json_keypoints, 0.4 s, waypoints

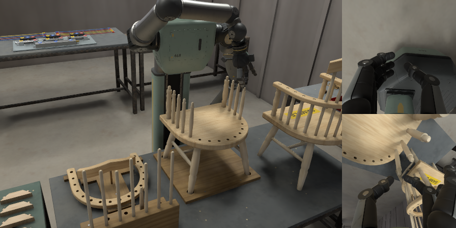R 408 176 1043, 14 22 -97, -67 74 7, 21, tips 0 -21 145, 23 95 135, 0 19 147, -23 95 136. L -141 295 322, 0 -2 -100, 100 1 0, 20, tips 0 20 145, 23 -18 146, 0 -18 146, -23 -18 146. Base. Camera 1491 -552 1566, -83 29 -48, 32 95 3
{"right": {"points": [391.2, 149.4, 1158.7, 421.7, 160.5, 1041.3, 394.2, 191.2, 1044.4], "thumb": [0.0, -20.5, 144.8], "index": [23.0, 95.1, 134.7], "middle": [0.0, 18.5, 146.9], "ring": [-23.0, 94.5, 136.1]}, "left": {"points": [-140.8, 298.3, 441.5, -120.6, 295.7, 321.6, -160.5, 295.2, 321.5], "thumb": [0.0, 19.9, 144.8], "index": [23.0, -17.7, 146.3], "middle": [0.0, -17.7, 146.3], "ring": [-23.0, -17.7, 146.3]}, "base": [0.0, 0.0, 0.000]}

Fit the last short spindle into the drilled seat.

{"right": {"points": [420.2, 75.7, 1178.2, 450.5, 88.1, 1060.9, 423.1, 118.8, 1064.3], "thumb": [0.0, -20.3, 144.7], "index": [23.0, 102.8, 128.8], "middle": [0.0, 19.4, 146.8], "ring": [-23.0, 102.0, 129.4]}, "left": {"points": [-140.8, 297.3, 442.4, -120.3, 295.0, 322.5, -160.6, 294.4, 322.4], "thumb": [0.0, 19.8, 144.8], "index": [23.0, -18.0, 147.0], "middle": [0.0, -18.0, 147.0], "ring": [-23.0, -18.0, 146.9]}, "base": [0.0, -0.5, 0.000]}
